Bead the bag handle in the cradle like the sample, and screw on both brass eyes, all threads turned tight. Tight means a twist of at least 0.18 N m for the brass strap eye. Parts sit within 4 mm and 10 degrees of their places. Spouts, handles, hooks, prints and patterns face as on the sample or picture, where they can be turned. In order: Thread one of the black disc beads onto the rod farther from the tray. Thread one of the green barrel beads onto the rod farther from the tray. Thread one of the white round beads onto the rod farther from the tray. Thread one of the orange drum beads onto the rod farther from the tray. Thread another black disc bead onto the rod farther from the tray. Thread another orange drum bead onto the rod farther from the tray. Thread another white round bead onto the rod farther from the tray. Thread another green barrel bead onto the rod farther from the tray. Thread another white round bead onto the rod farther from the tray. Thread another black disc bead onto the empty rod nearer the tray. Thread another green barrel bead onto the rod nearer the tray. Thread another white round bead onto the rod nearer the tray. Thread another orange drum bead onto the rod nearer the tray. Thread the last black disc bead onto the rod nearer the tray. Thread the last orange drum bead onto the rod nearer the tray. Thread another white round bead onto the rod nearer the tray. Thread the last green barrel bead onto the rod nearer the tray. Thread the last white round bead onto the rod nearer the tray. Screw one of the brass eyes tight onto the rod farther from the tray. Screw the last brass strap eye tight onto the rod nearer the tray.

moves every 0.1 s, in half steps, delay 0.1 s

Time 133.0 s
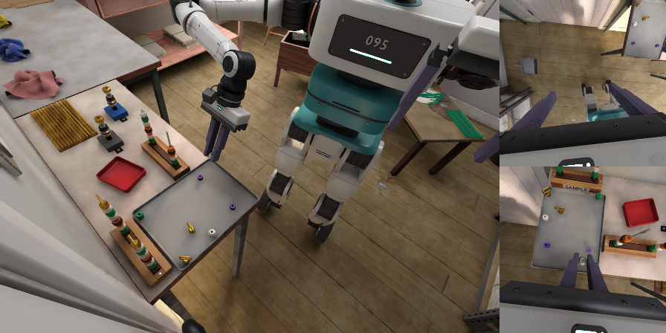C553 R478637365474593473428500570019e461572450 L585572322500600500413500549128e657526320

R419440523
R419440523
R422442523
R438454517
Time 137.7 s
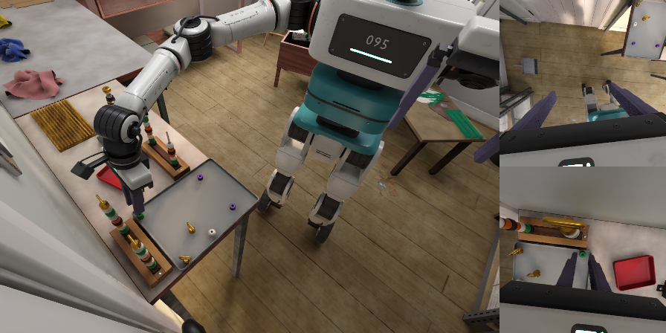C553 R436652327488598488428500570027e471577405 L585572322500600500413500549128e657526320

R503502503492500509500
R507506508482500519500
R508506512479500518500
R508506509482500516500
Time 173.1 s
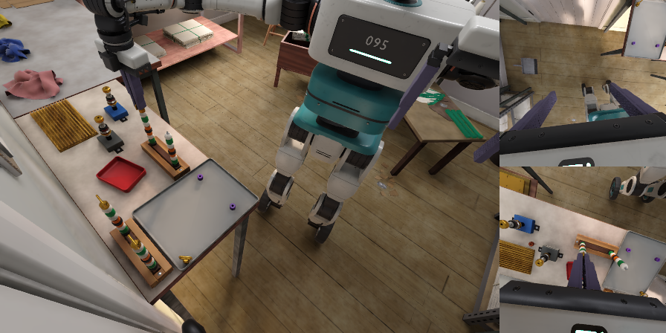C553 R431621391500600500580500440003e462570458 L585572322500600500413500549128e657526320

R500500500500604500500
R500500500500608500500
R500500500500610500500
R500500500500610500500
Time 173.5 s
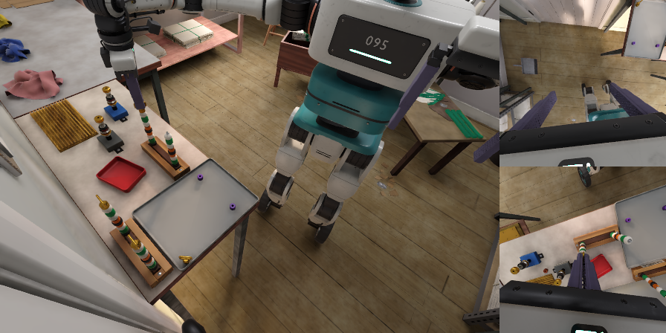C553 R431621391500600500514500401003e462571457 L585572322500600500413500549128e657526320

R500500500500610500500e498494501
R500500500500610500500
R500500500500610500500
R500500500500608500500
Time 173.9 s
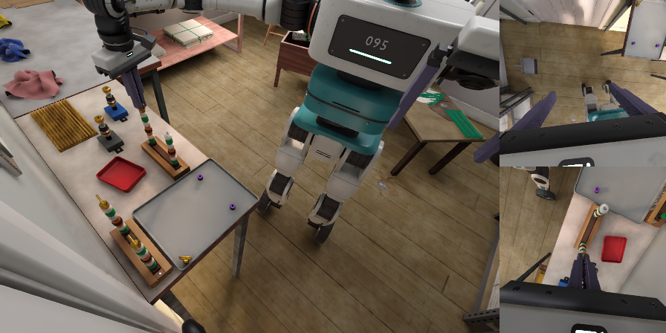C553 R431621391500600500436500423003e462570457 L585572322500600500413500549128e657526320

R500500500500608500500
R500500500500610500500
R500500500500610500500
R500500500500610500500
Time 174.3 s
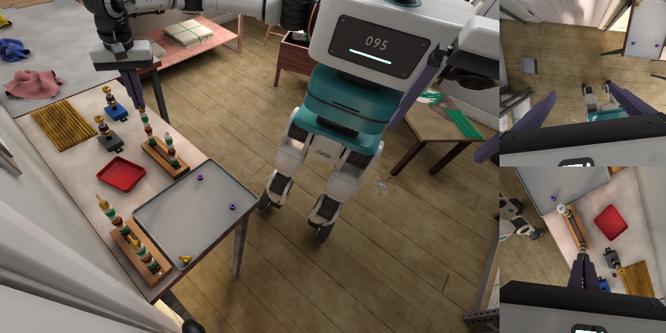C553 R431621391500600500400500496003e462571457 L585572322500600500413500549128e657526320

R500500500498608501500
R500500500498608501500
R500500500500610500500
R499500498500610500500e500494503
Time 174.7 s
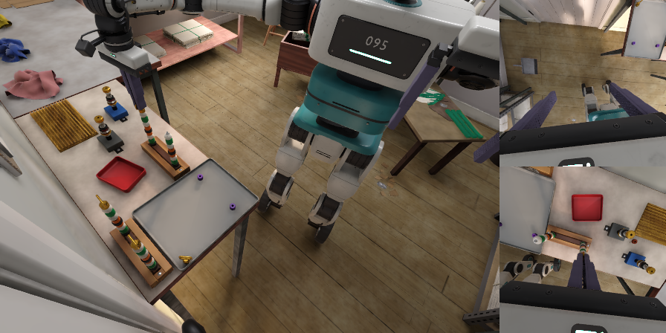C553 R431621391500600500430500572003e462571457 L585572322500600500413500549128e657526320

R500500500500610500500
R500500500500610500500
R500500500500608500500
R500500500500608500500
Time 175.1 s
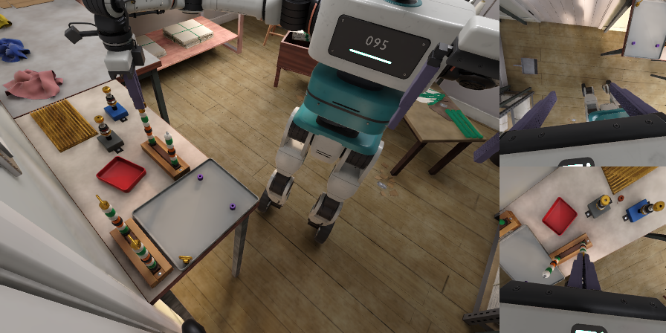C553 R431621391500600500507500600003e462571457 L585572322500600500413500549128e657526320

R500498500500610500500
R500498500500610500500
R500500500500610500500
R500500500500610500500
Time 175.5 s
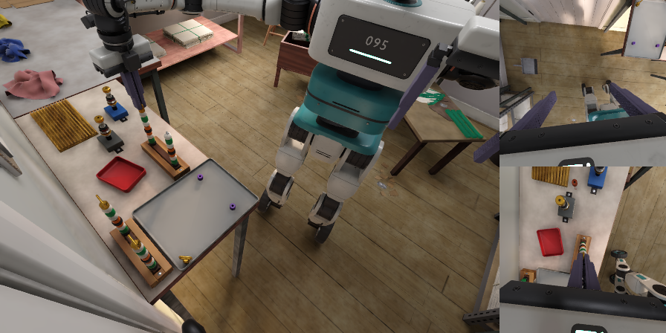C553 R431621391500600500579500562003e462571457 L585572322500600500413500549128e657526320

R500500500500608500500
R500498500500604500537
R500498500500568500500
R500500500500524500500
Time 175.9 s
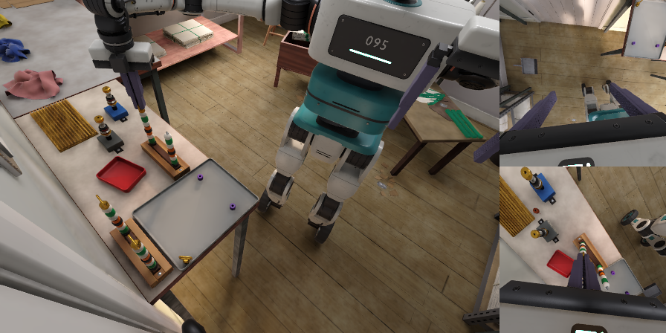C553 R431621391500600500599500489003e462572457 L585572322500600500413500549128e657526320

hold
hold
hold
R500500500500494500500
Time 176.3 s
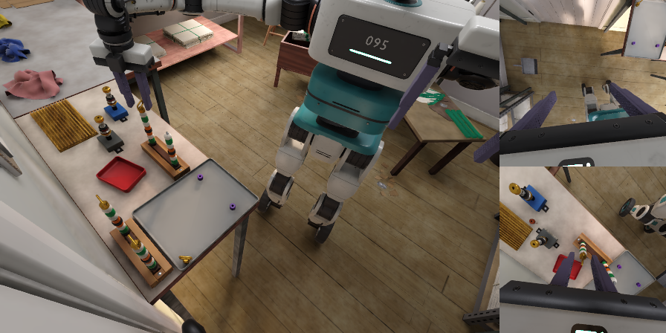C553 R431621391500600500599500484040e462572457 L585572322500600500413500549128e657526320

R500500500500458500500
R500500500500416500500e498490501
R500500500500396500500
R500498500500392500500
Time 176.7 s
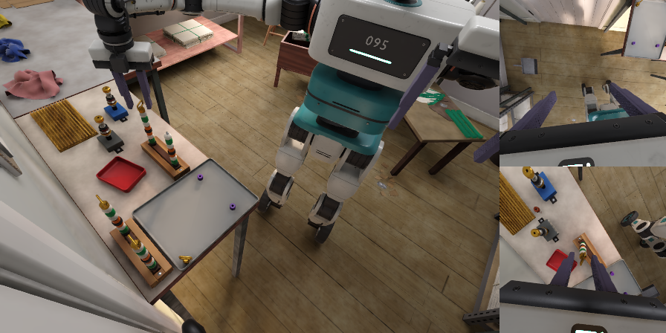C553 R431621391500600500596500527040e462570457 L585572322500600500413500549128e657526320

R500500500500390500500
R500500500500390500500
R500500500500390500500
R500500500500390500500
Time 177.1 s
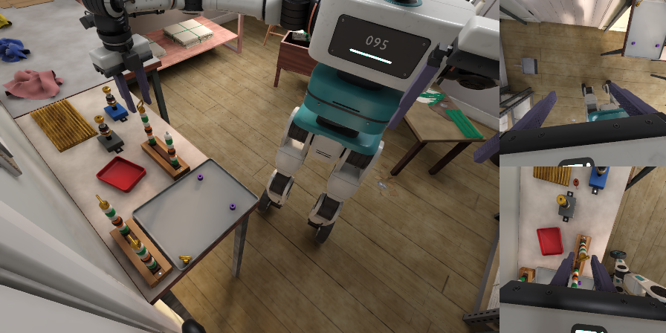C553 R431621391500600500544500590040e462571457 L585572322500600500413500549128e657526320

R500500500500390500500
R500500500498392501500
R500500500498392501500
R500500500500390500500
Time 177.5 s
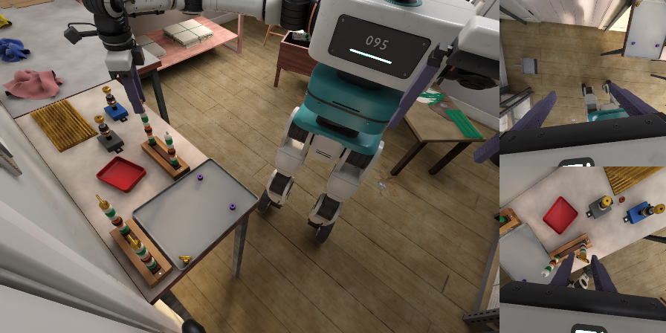C553 R431621391500600500463500593040e462571457 L585572322500600500413500549128e657526320

R500500500500390500500
R500500500500392500500
R500500500500392500500
R500500500500390500500e498492501
